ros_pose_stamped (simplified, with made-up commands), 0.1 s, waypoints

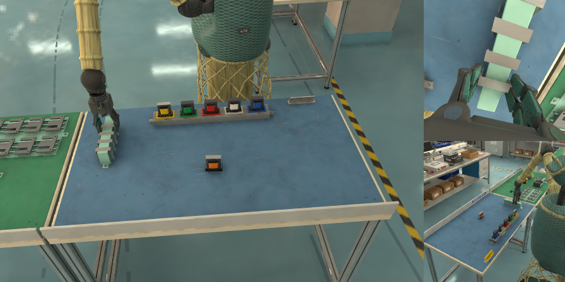R 539 -642 65, 0 0 -100, -9 -100 0, 59. Base. Camera 1687 -350 1027, -71 8 -70, 15 99 -4
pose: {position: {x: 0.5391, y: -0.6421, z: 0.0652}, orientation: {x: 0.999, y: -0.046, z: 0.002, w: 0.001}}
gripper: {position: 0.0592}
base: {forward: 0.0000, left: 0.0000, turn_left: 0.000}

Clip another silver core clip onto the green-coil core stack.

pose: {position: {x: 0.5394, y: -0.6417, z: 0.0760}, orientation: {x: 0.999, y: -0.053, z: 0.003, w: 0.001}}
gripper: {position: 0.0495}
